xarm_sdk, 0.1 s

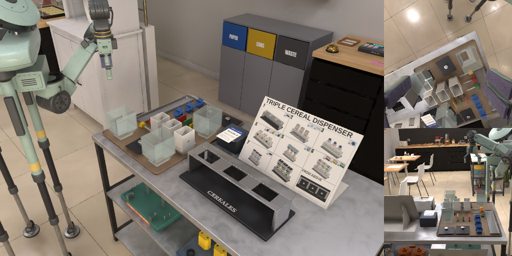R 476 -144 383, 0 -1 -100, 0 100 -1, 120. Base. Camera 443 -1387 892, 25 80 -54, 96 -30 0
arm.set_servo_cartesian([475.8, -143.9, 383.1, -179.7, -0.1, 180.0])
arm.set_gripper_position(850)
base.move(0.0, 0.0, 0.0)

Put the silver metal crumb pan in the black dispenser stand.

arm.set_servo_cartesian([476.0, -144.6, 382.9, -179.8, -0.1, 180.0])
base.move(2.1, -35.4, 5.4)
